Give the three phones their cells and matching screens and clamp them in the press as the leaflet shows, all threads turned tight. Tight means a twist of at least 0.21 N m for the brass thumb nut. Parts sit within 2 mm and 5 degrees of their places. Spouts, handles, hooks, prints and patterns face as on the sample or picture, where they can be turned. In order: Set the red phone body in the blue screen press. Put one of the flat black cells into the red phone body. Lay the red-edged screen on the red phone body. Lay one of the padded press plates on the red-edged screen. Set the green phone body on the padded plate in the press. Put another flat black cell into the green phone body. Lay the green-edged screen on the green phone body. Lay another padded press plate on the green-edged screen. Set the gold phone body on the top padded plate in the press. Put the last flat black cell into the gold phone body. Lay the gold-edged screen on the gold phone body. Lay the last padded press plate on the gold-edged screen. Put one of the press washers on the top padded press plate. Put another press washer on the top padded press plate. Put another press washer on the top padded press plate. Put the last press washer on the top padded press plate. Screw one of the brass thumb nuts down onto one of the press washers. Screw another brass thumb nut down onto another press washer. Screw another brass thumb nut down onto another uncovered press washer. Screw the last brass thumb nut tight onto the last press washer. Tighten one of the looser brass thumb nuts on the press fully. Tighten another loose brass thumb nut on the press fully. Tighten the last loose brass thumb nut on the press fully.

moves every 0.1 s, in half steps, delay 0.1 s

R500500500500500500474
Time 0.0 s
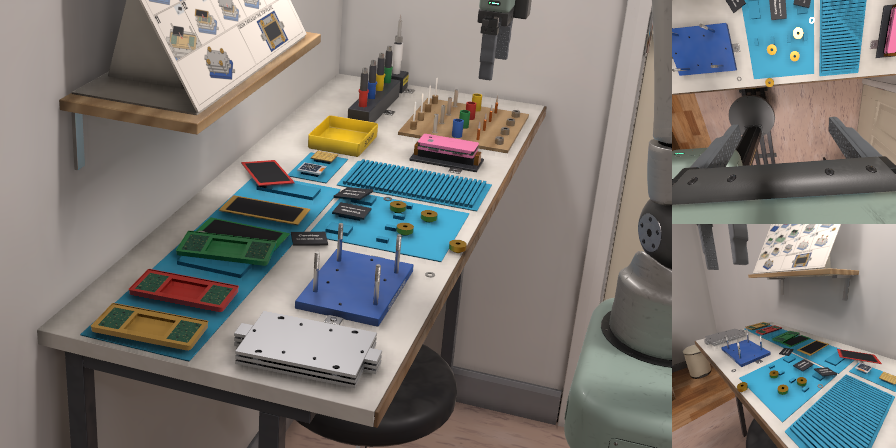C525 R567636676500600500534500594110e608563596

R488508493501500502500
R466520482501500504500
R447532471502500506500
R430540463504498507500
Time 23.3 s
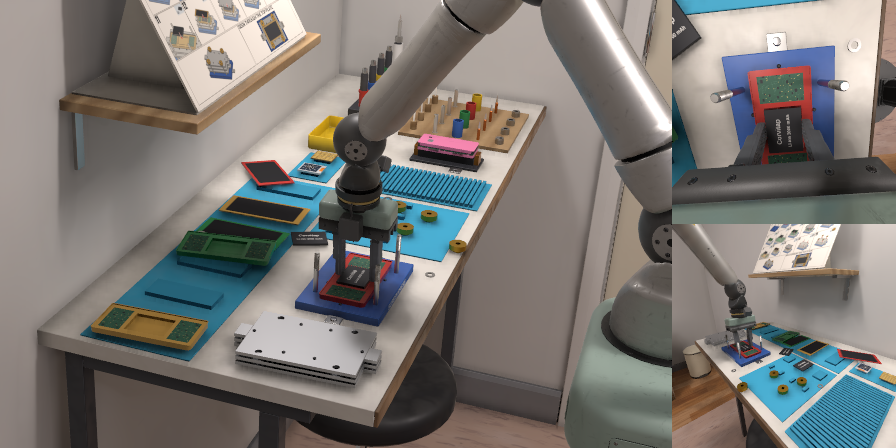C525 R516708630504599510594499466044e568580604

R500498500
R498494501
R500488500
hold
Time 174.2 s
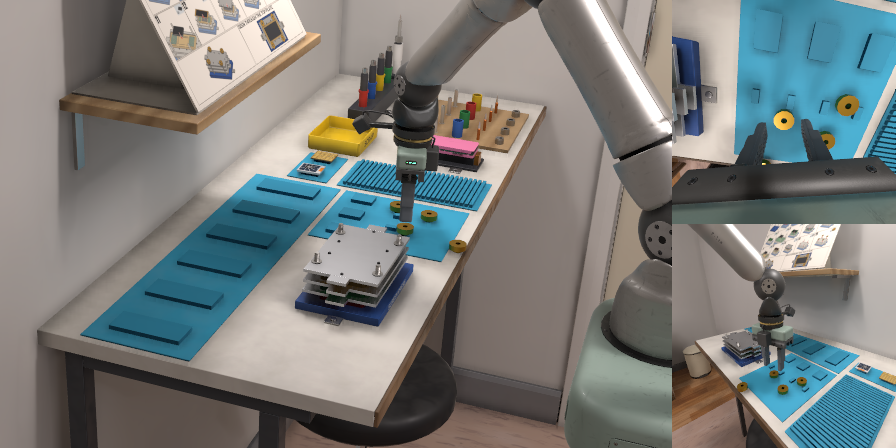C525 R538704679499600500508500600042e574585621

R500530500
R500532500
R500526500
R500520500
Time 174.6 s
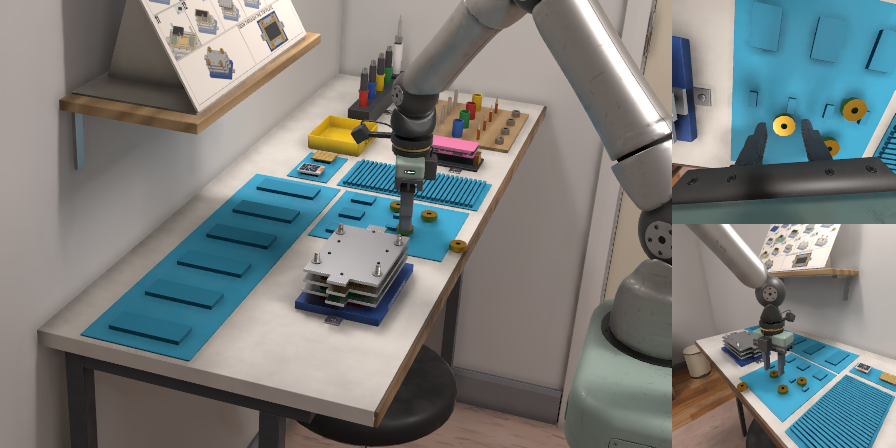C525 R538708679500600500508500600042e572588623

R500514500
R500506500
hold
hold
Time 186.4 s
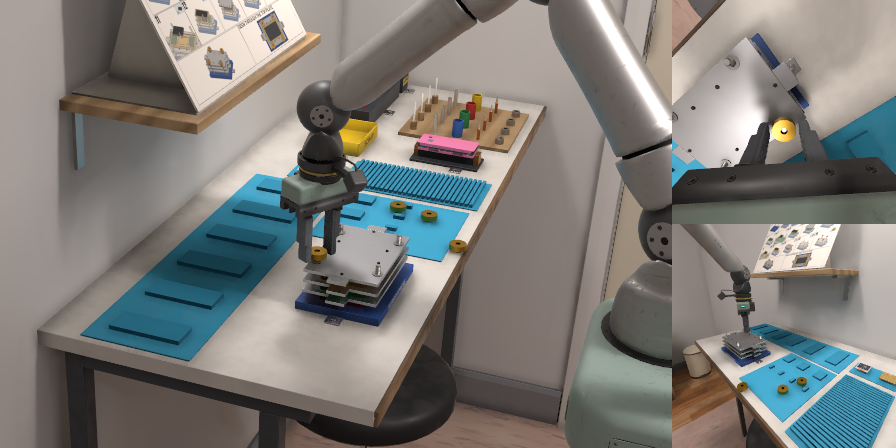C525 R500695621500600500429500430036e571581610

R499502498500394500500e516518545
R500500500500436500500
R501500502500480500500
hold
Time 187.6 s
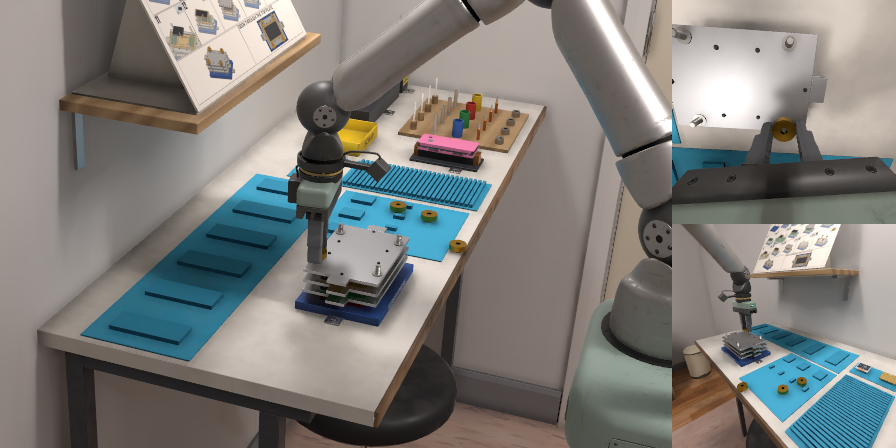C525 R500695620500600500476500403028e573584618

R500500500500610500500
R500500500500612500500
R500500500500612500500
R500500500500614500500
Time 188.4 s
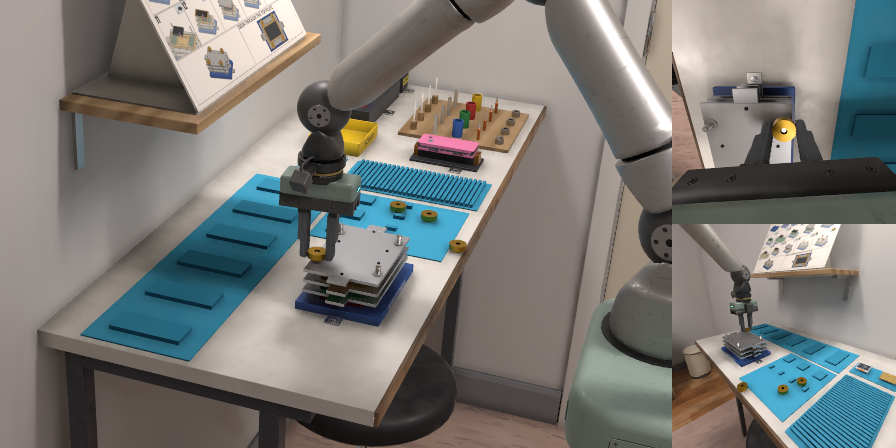C525 R500695620500600499407500536028e568579604

R500500500502612499500
R500500500500612500500
R500500500500612500500
R500500500500612500500
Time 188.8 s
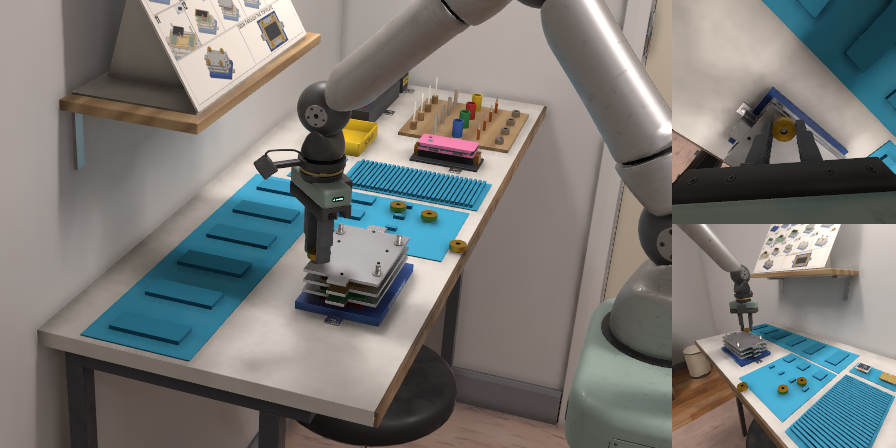C525 R500695620500600500466500594028e566579597

R500500500500612500500
R500500500500614500500
R500500500500614500500
R500500500500612500500
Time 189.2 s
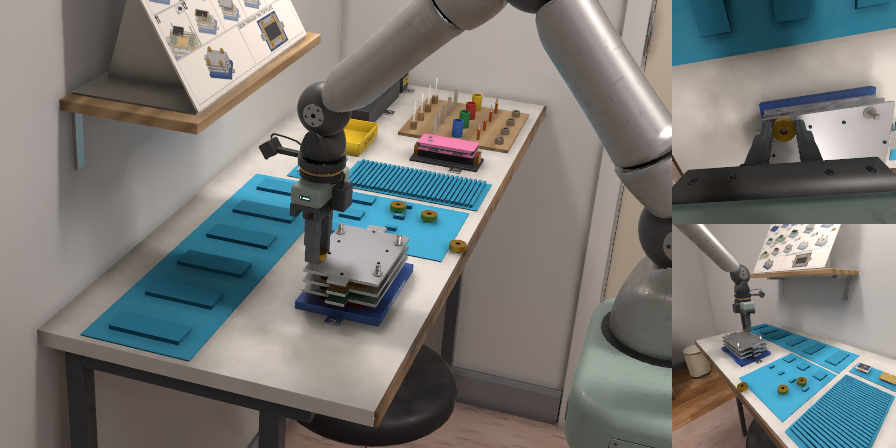C525 R500695620500600500550500587028e563579590

R500500500500612500500
R500500500500612500500
R500500500500612500500
R500500500500612500500
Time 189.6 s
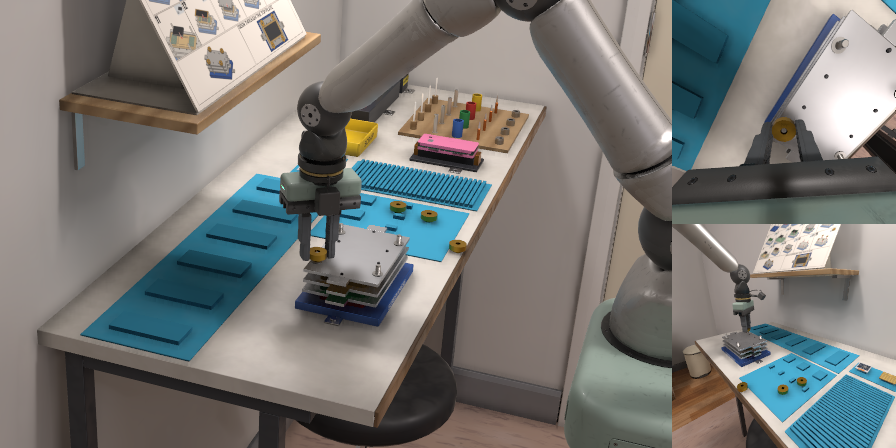C525 R500695620500600500598500519028e560579584

R500500500500612500500
R500500500500612500500
R501500502500612500500
R501500502500612500500
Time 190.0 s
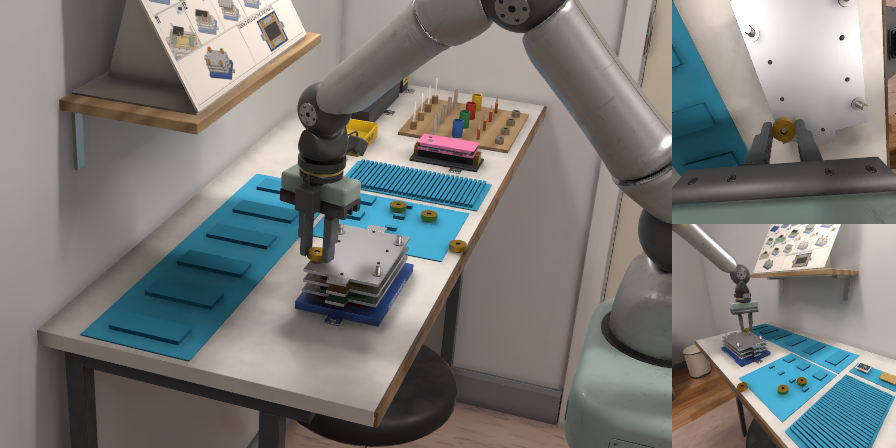C525 R500695620500600500579500438028e557581577

R500500500500612500500
R500500500499612498500
R500500500499612498500
R500500500500612500500
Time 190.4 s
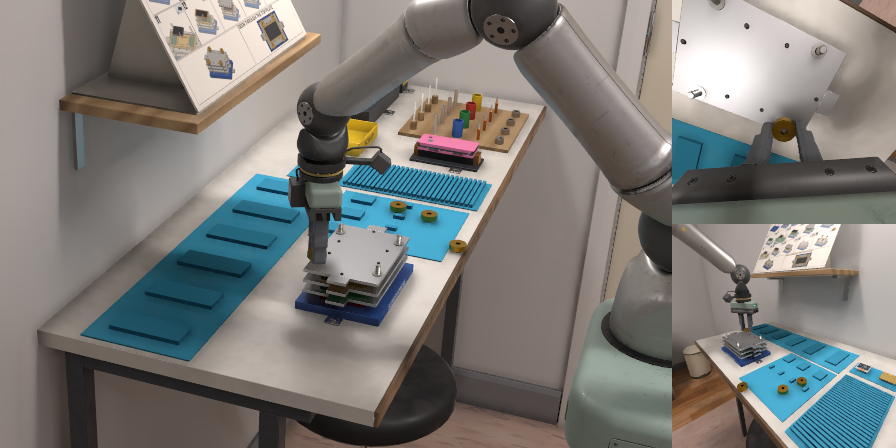C525 R500695620500600500504500400028e553584569

R500500500502614499500
R500500500502606499500e478528456
R500500500500564500500
R500500500500522500500
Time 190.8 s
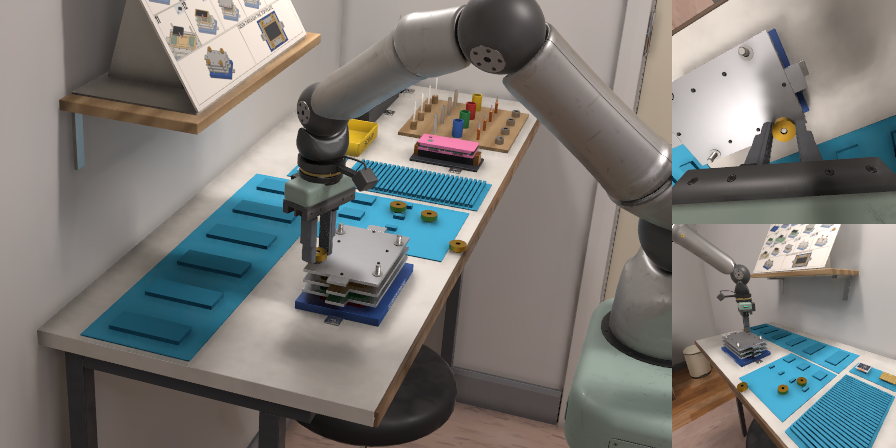C525 R500695620500600500432500427028e549589561

hold
R500500500500500500504
R500500500500498500510
R500500500500498500508
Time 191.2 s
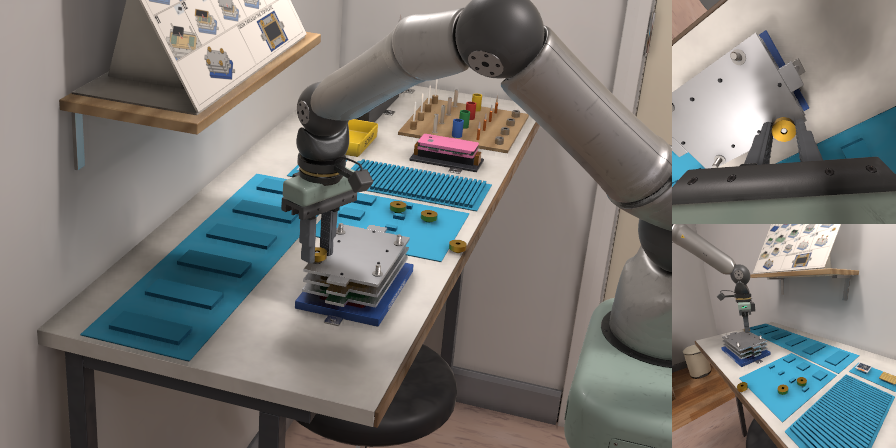C525 R500695620500600500429500430038e548590560

R500500500500492500500
R500500500500454500500
R501500502500410500500
R501500502500392500500
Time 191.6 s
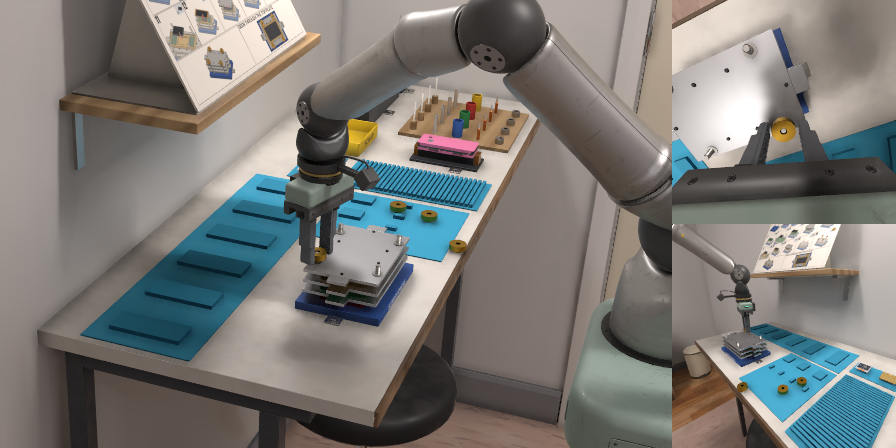C525 R500695620500600500449500414036e549589561

R500500500500390500500
R499500498500388500500
R500500500500388500500
R500500500500388500500
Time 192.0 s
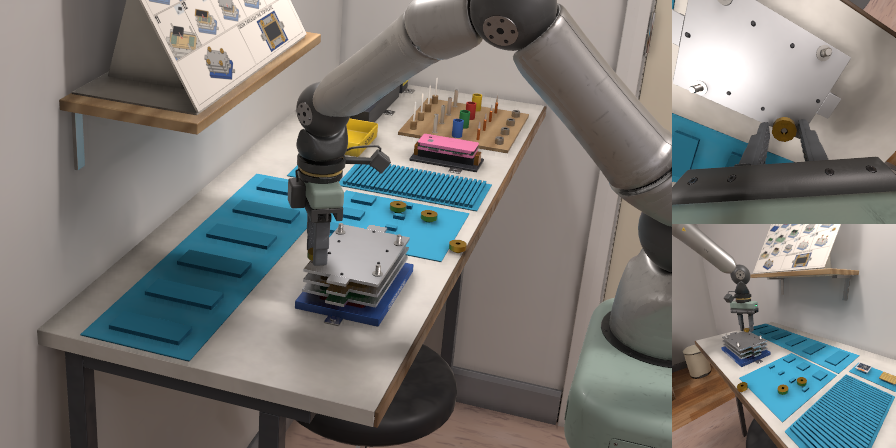C525 R500695620500600500531500405036e553584569

R500498500500388500500
R500500500500390500500
R500500500500390500500e513492527
R500500500500390500500
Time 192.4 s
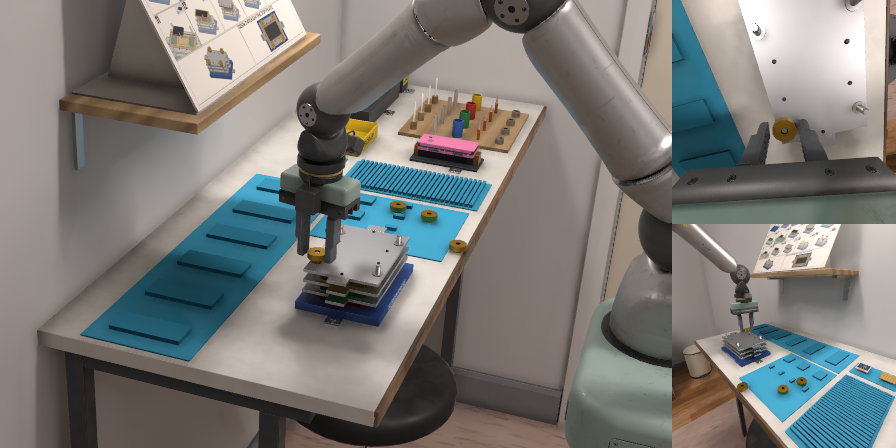C525 R500695620500600501592500461036e556581577

R500500500500388500500
R501500502500388500500
R500500500499388498500
R500500500499388498500
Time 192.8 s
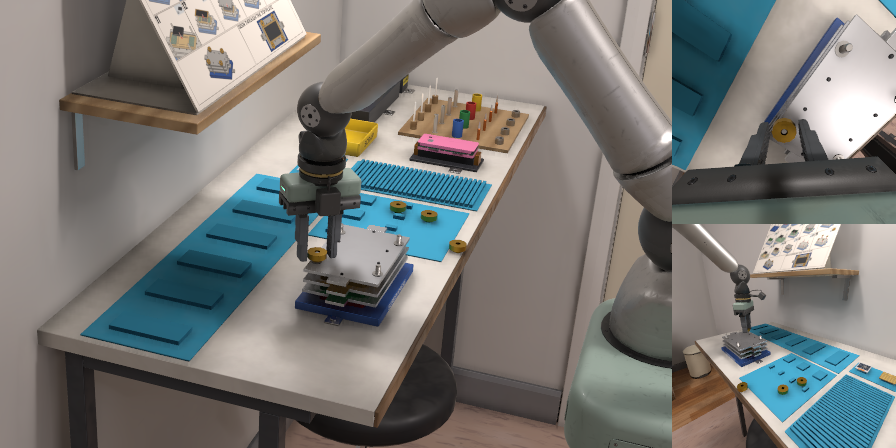C525 R500695621500600500590500544036e560580583

R500500500500390500500
R500500500498390501500
R502500499500390500500
R500500500500390500500
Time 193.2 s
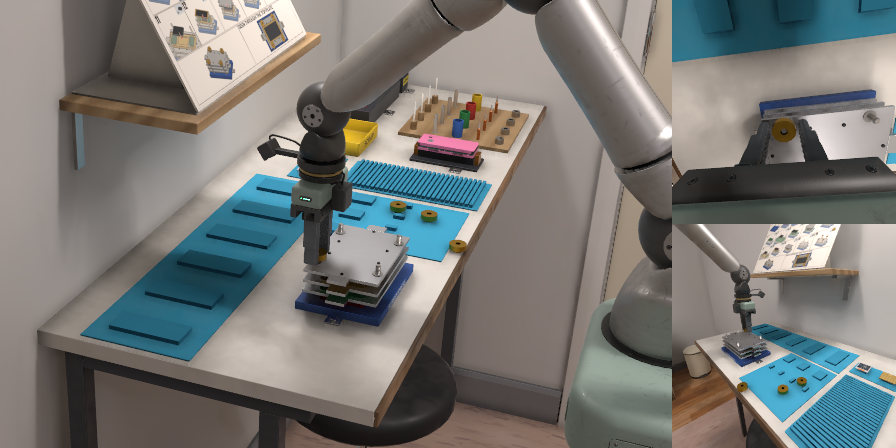C525 R500695621500600500527500596036e562579590

R500500500500388500500
R500500500500388500500
R500500500500388500500
R500500500500390500500
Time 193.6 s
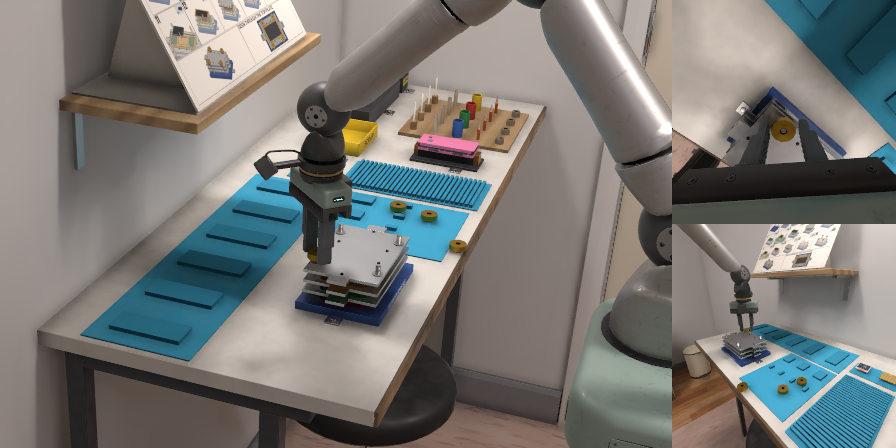C525 R500695620500600500445500583036e565579597

R500500500500390500500
R500500500500390500500
R500500500500388500500
R500500500500388500500
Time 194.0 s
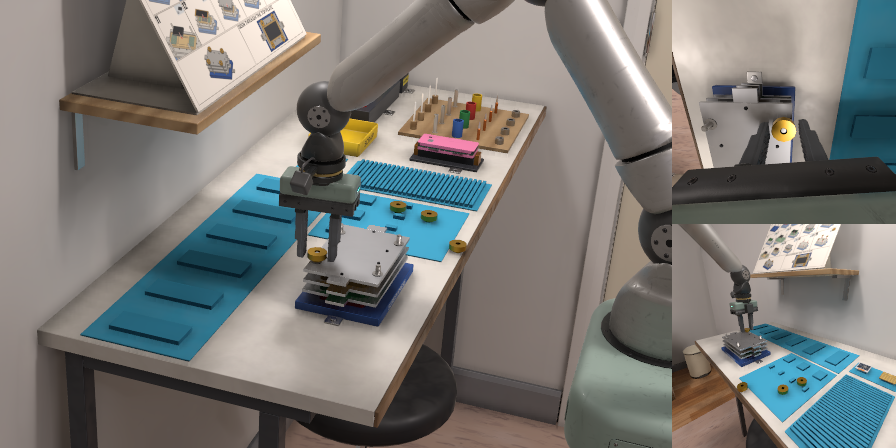C525 R500695620500600500401500513036e568580604

R500500500500390500500
R500500500500390500500
R500500500500396500500
R500500500500436500500
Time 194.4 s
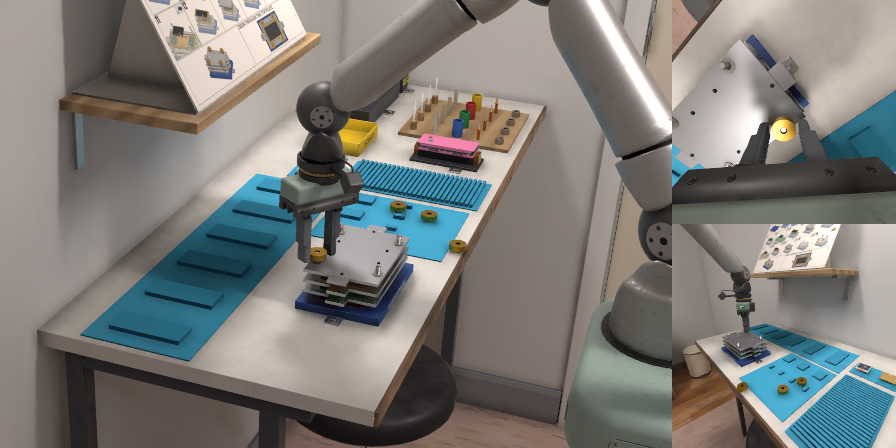C525 R500695620500600500424500435036e571581612

R500502500500478500500
hold
hold
R500500500500502500485
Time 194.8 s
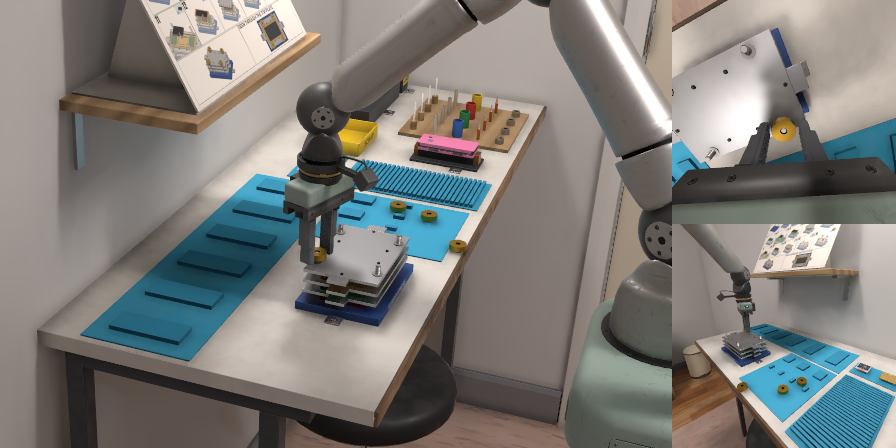C525 R500695620500600500438500421036e572582614

hold
hold
hold
R500500500500508500500
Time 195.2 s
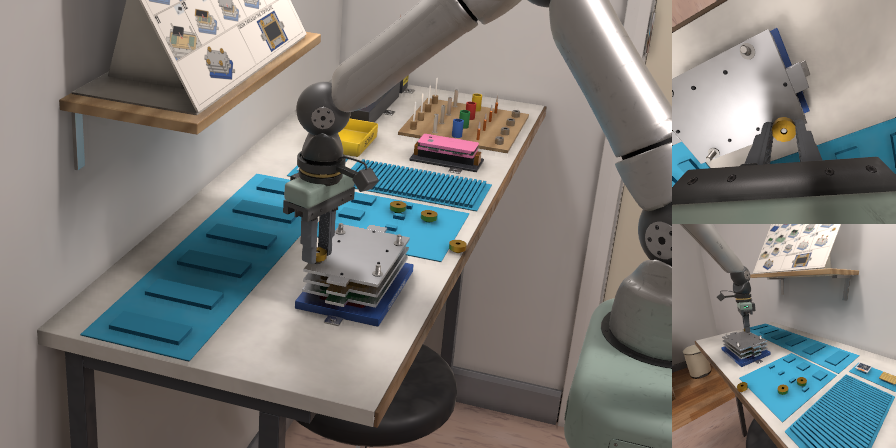C525 R500695620500600500438500422027e572582614

R500500500500548500500
R500500500500590500500
R500500500500608500500
R500500500500610500500
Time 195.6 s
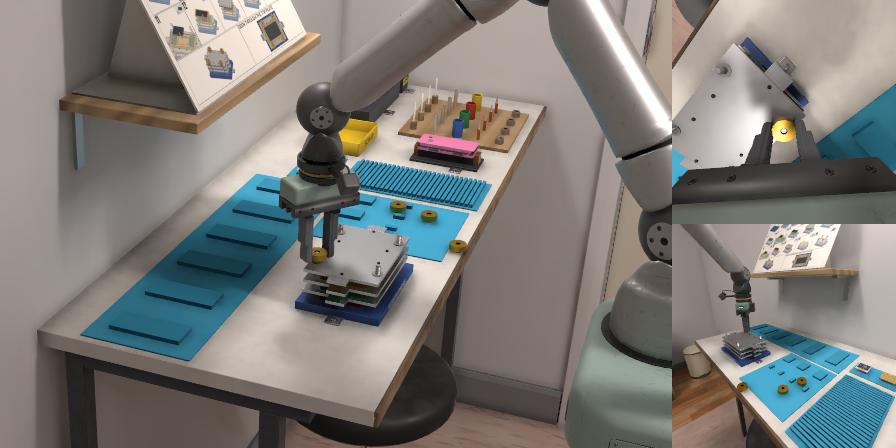C525 R500695620500600500409500458027e571581611

R500500500500610500500
R500500500500612500500e485490460
R500500500500612500500
R500500500500610500500
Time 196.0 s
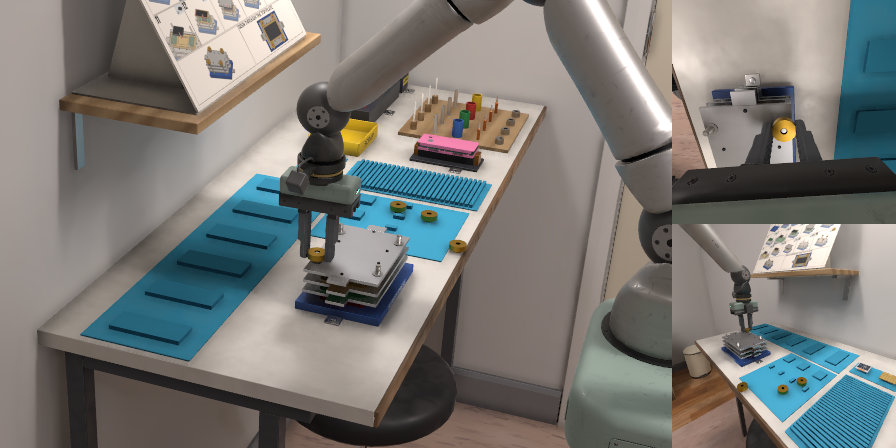C525 R500696620500600500409500541027e568579603

R500500500500610500500
R500500500500612500500
R500500500500612500500
R498500501500610500500
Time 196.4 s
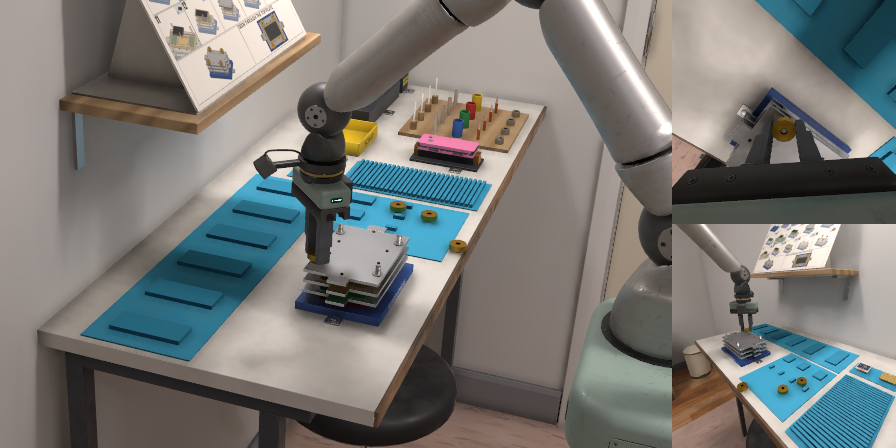C525 R500696620500600500470500595027e565579596

R498500501500610500500
R498500501500612500500
R498500501500612500500
R498500501499612498500
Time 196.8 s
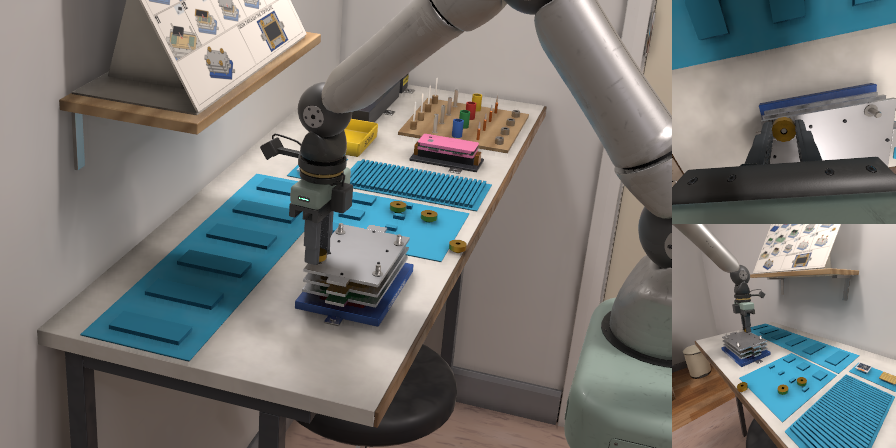C525 R500696620499600500552500585027e562579590

R498500501499612498500
R498500501500610500500
R499500502500610500500
R501500502500612500500
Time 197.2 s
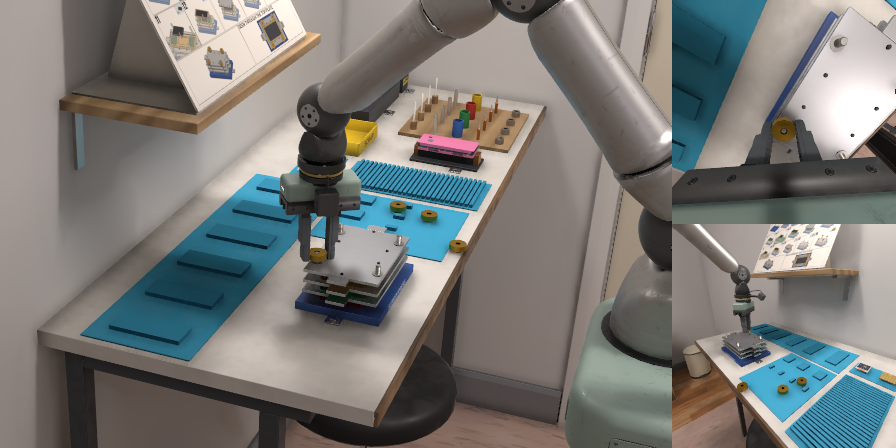C525 R500696620500600499599500517027e559580583

R501500502502612499500
R501500502502610499500
R501500502500610500500
R501500502500612500500
